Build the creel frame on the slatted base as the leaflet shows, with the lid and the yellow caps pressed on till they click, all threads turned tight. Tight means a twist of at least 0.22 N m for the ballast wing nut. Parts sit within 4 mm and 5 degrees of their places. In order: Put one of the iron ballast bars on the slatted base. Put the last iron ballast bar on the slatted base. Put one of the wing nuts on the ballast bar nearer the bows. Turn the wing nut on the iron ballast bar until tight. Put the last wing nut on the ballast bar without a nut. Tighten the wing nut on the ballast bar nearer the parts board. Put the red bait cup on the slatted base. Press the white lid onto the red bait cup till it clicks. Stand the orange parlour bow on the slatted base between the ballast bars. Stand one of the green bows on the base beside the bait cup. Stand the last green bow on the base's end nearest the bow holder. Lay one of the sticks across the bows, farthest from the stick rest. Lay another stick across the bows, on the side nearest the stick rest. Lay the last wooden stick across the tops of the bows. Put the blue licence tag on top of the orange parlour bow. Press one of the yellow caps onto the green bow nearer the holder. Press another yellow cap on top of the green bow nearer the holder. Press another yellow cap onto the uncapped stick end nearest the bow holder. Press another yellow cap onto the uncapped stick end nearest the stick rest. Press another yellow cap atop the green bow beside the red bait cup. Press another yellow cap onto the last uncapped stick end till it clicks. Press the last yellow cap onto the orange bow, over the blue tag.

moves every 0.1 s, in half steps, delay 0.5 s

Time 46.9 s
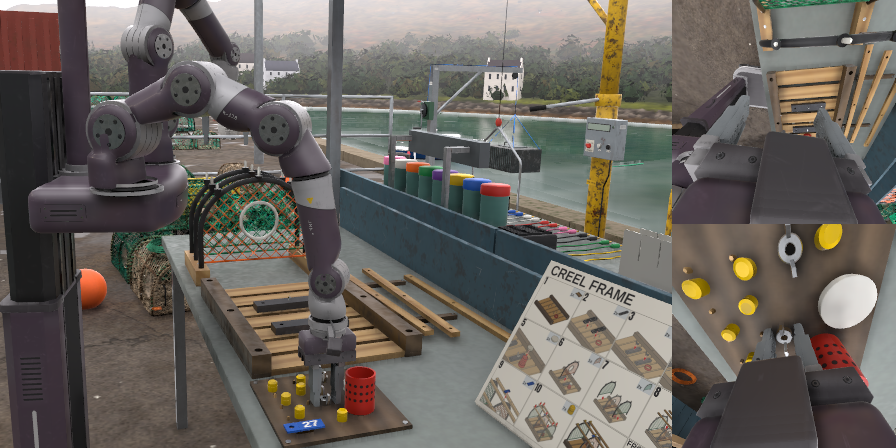C512 R501643537499600500595501532027e479520542 L429545710500600500600500510094e401446662

R498458505
R492442526502490499500
R487440555500478500500
R483448586500464500500
R477460610501450502500
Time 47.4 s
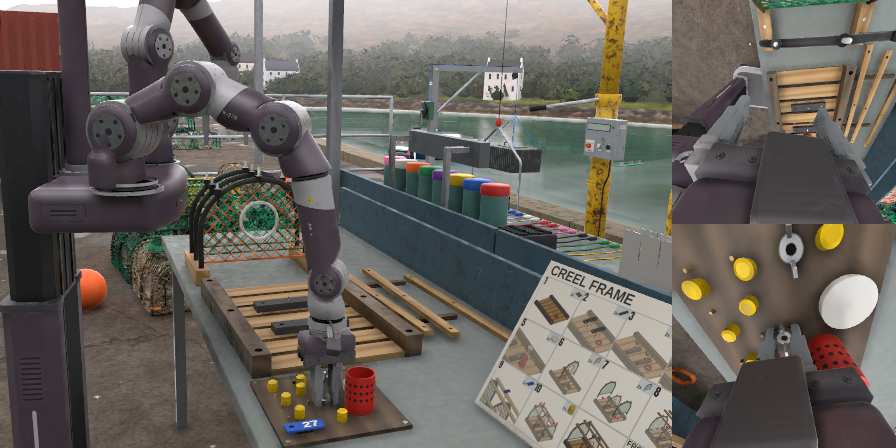C512 R501643537500600499595501532021e479520542 L429545710500600500600500510094e401446662

R474470621501444502500
R475476623503444501500
R474484626503442501500
R473492624502444499500
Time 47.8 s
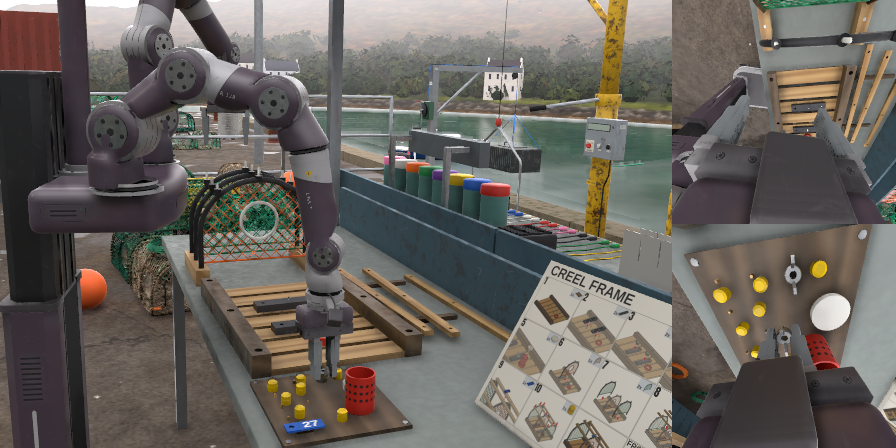C512 R499632545501600499591500542021e478509546 L429545710500600500600500510094e401446662

R473496624502444499500
R474498626503442501500
R474498626503442501500
R474498626503444501500
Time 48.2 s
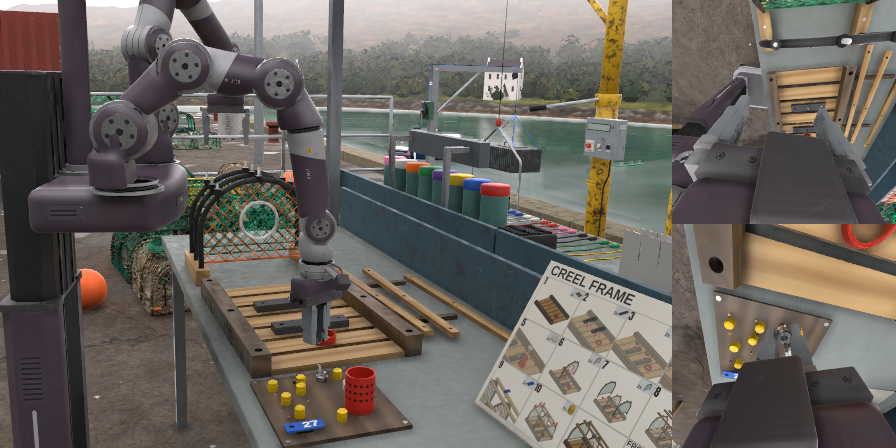C512 R495626571500600499567501574021e475502566 L429545710500600500600500510094e401446662

R474500626502444499500
R476500625502444499500
R476502625503442501500
R476506625503442501500
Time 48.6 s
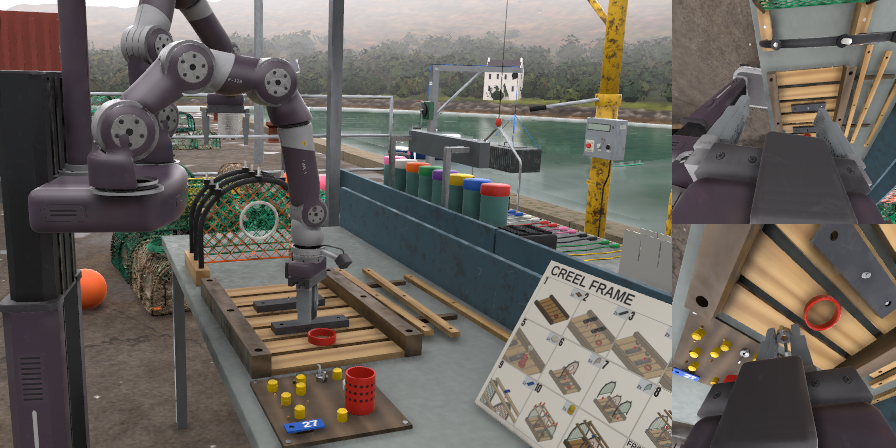C512 R489625597501600499531501595021e470502586 L429545710500600500600500510094e401446662

R476512625502444499500
R475516623502444499500
R477518610503448501500
R478518596503456501500
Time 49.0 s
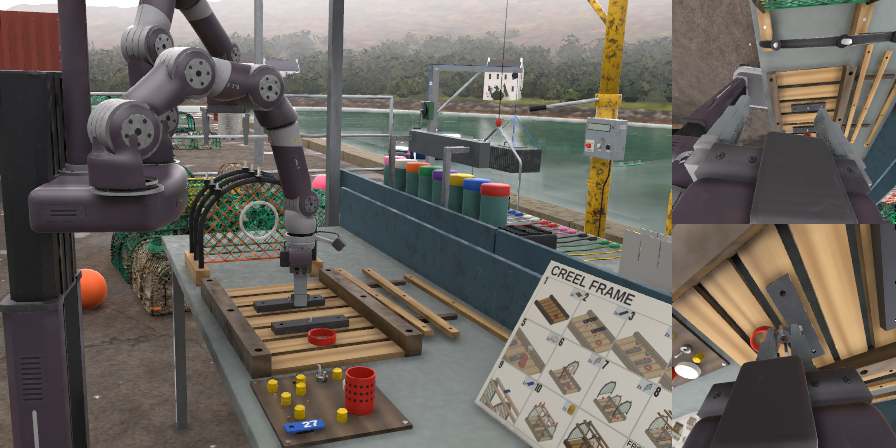C512 R484625624501600499490501599021e462505603 L429545710500600500600500510094e401446662

R485514573504466499500
R489510548504476499500
R493504523502488499500
R498500507
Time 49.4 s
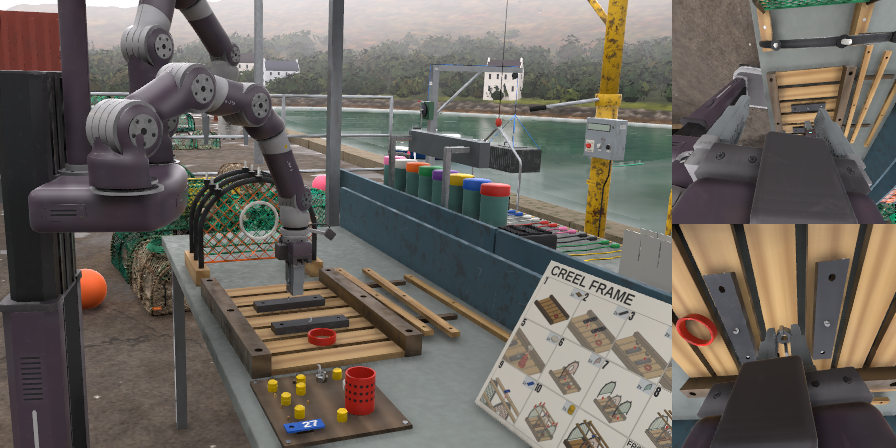C512 R479628651501600499451501587021e454514616 L429545710500600500600500510094e401446662

hold
hold
hold
hold
